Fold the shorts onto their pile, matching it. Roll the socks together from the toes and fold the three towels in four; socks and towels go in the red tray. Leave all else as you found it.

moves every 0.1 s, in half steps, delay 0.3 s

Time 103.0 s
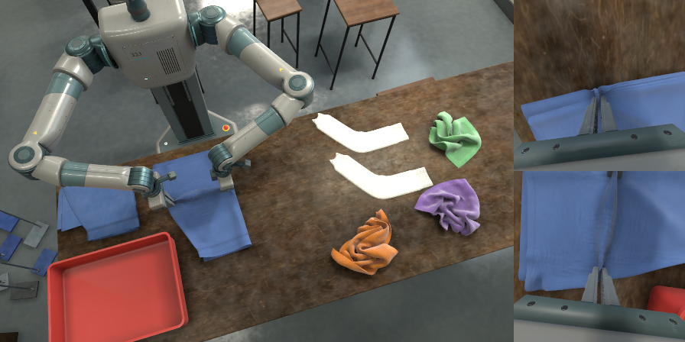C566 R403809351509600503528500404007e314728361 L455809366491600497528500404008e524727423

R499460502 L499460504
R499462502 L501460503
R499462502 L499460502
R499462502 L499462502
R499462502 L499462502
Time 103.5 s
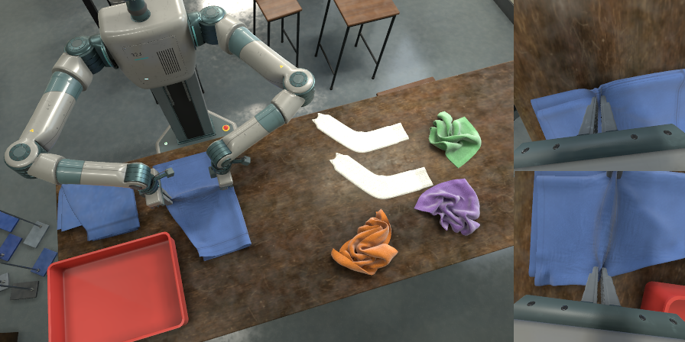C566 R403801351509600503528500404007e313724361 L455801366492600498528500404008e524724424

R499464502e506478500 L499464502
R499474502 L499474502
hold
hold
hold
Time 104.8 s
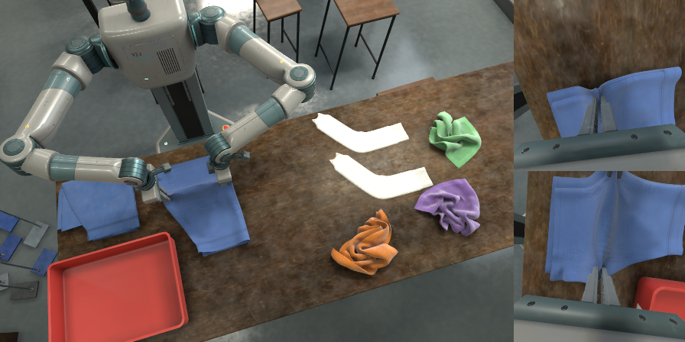C566 R403793351509600503528500404007e313718362 L455793366492600498528500404008e524718424

R501422498496500500500 L501422498496500499500
R501422496496500500500 L501422496496500499500
R501422496496500499500 L501424496496500499500
R501422496496500499500 L500422496494500498500
R501424492494500498500 L501426492494500498500
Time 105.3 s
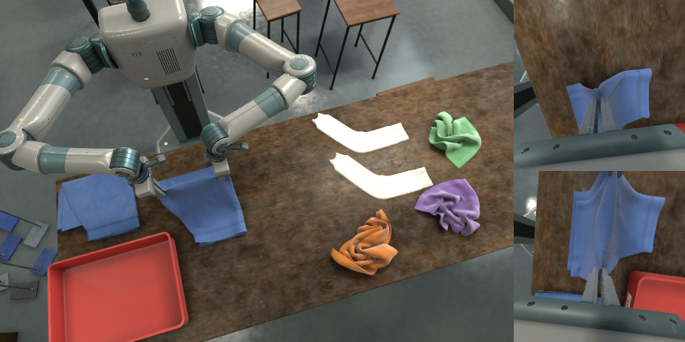C566 R403777350509600500528497404007e313711363 L455776365493600495528497404008e524710426

R503430486494500498500e508462507 L503428486494500498500
R505430481493500497500 L505430482494500498500
R505432481494500500500 L505430481494500498500
R505432481492500499500 L505432481494500498500
R505432481492500499500 L506430479493500497500e485466501
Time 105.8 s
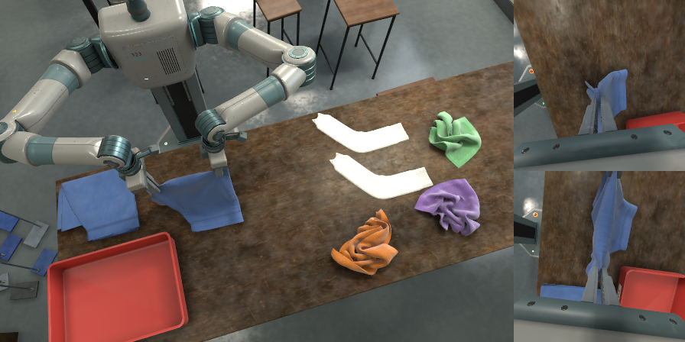C566 R404760347511599496528493404007e313702365 L456760363494599491528493404008e523701427

R505432481493500497500 L507432481493500497500e485466501
R505430481493500497500 L505430481492500499500e485468501
R505430481 L505432481494500500500e482470497
R505430481494500500500 L505430481493500497500
R505432481492500499500 L505432481493500497500
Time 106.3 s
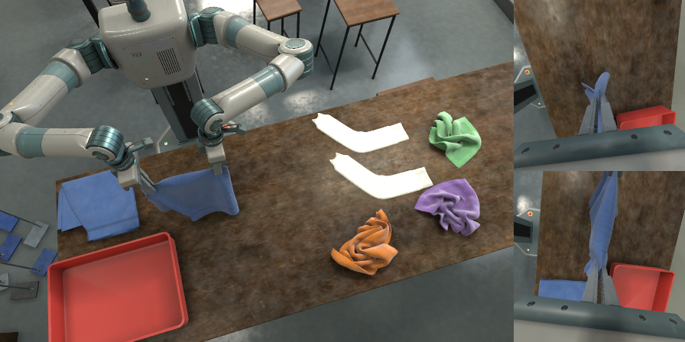C566 R405745342512599491528488405007e315694367 L458745358495599486528488405008e520693427

R505436482 L505434482493500497500
R502454488494502498500 L502454488
hold
R500492500 L500494500
hold
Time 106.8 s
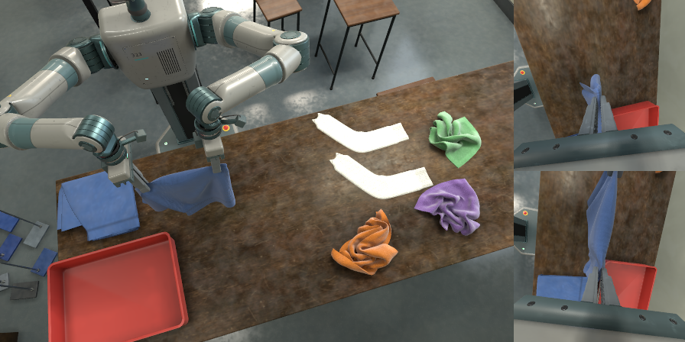C566 R407730338513598487528484405007e318687369 L459730353496598482527483405008e516686427

hold
hold
hold
L500496504
R497498503
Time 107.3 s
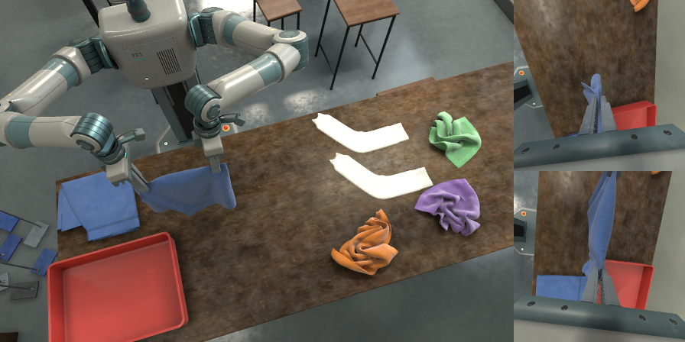C566 R407729337513598486527483405007e319685369 L459729352497598481527483405008e515685427

hold
hold
hold
hold
hold
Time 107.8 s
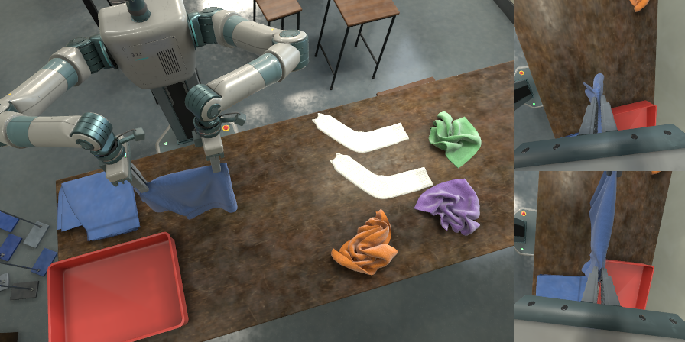C566 R407729337513598486527483405007e319685369 L459729352497598481527483405008e515685427

hold
hold
hold
hold
hold
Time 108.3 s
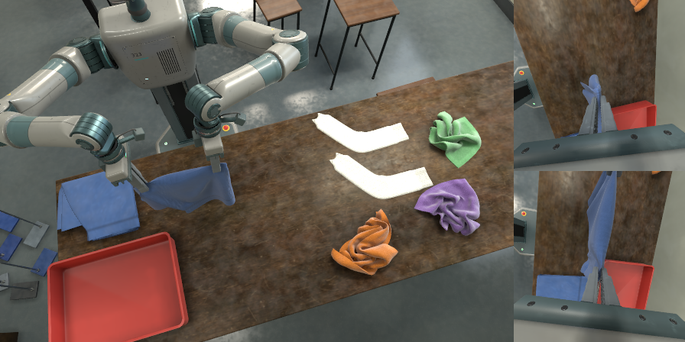C566 R407729337513598486527483405007e319685369 L459729352497598481527483405008e515685427

hold
hold
hold
hold
hold
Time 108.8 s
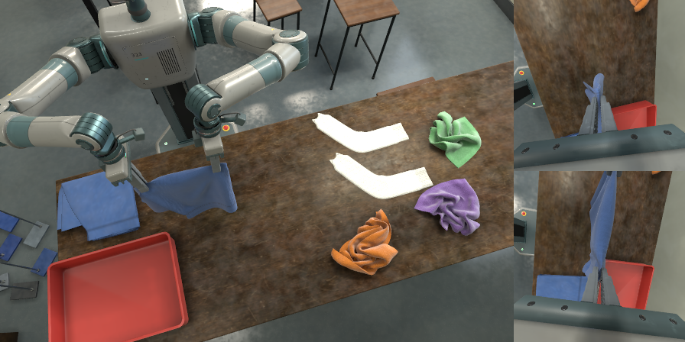C566 R407729337513598486527483405007e319685369 L459729352497598481527483405008e515685427

hold
hold
hold
hold
hold
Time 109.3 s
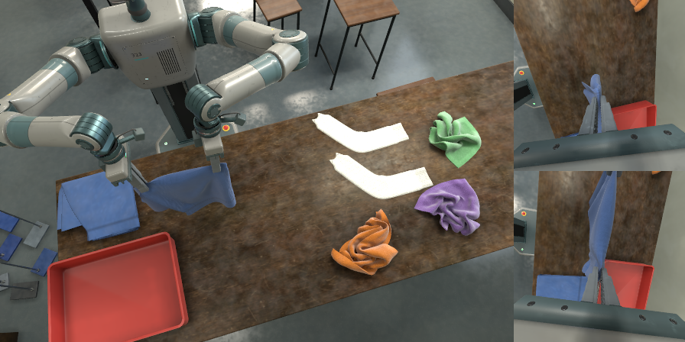C566 R407729337513598486527483405007e319685369 L459729352497598481527483405008e515685427

B499497500
B496490500
B492481500
B488472501
L488494504 B484463500
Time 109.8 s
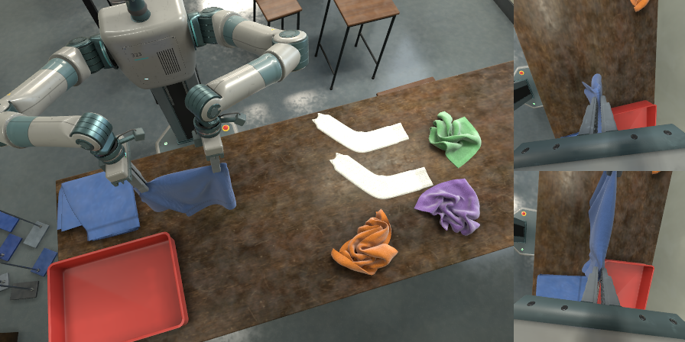C566 R406729337513598486527483405007e318685369 L459729352497598481527483405008e515685427

B481456500
B478450500
B476445501
B475441501
B474439500
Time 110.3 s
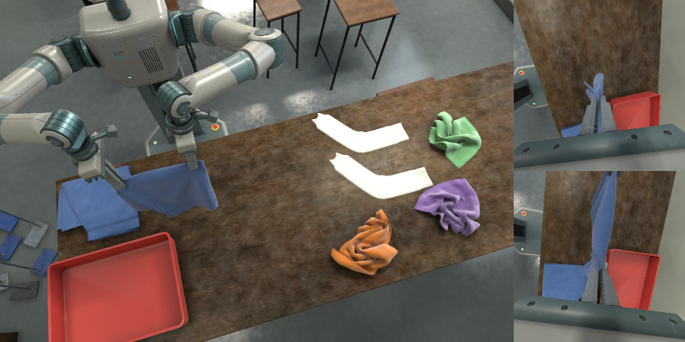C566 R386729340513598486527483405007e300685371 L438729355497598481527483405008e497685430

B473438500
B473437500
B474438500
B475441500
B476445501
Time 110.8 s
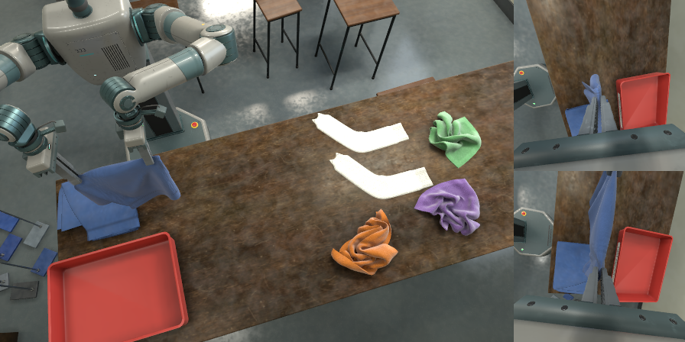C566 R351729344513598486527483405007e266685376 L403729360497598481528483405008e463685434

B478450501
B481456500
B484463500
B488471500
B492480500
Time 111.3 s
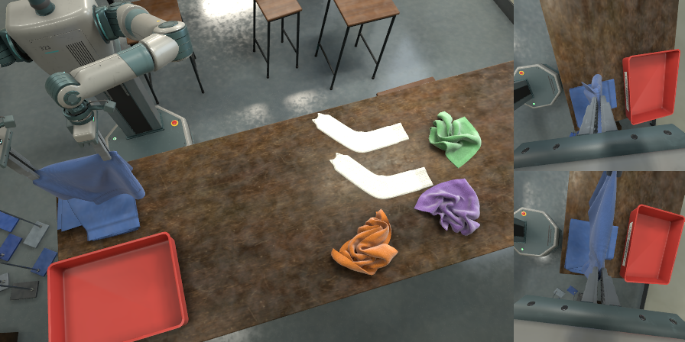C566 R318729348513598486527483405007e233686380 L370729364497598481528483406008e429685439

B495489500
hold
hold
hold
hold
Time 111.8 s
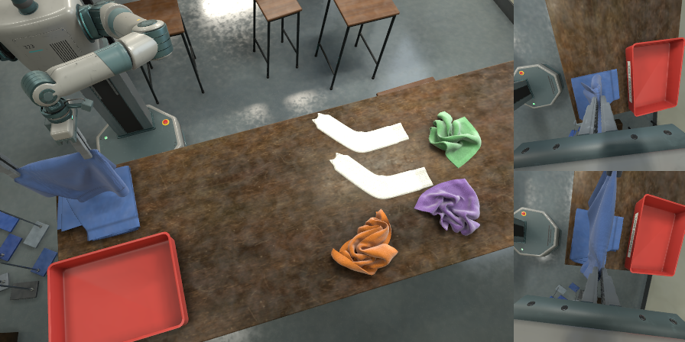C566 R305729350514598486527483405007e218686381 L358729365497598481528483406008e414685440

hold
hold
R499498504
L501498503
hold
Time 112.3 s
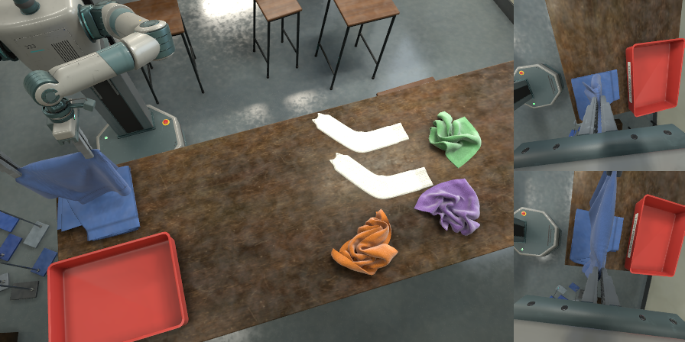C566 R306729350513598486527483405007e218685381 L358729365497598481528483406008e414685441

hold
hold
hold
hold
hold
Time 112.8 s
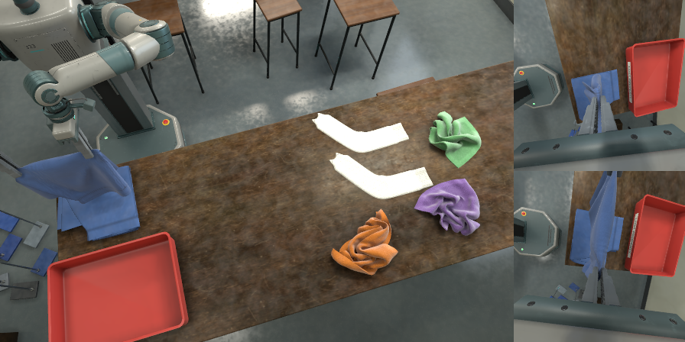C566 R306729350513598486527483405007e218686381 L359729365497598481528483406008e414685441

hold
hold
hold
hold
hold
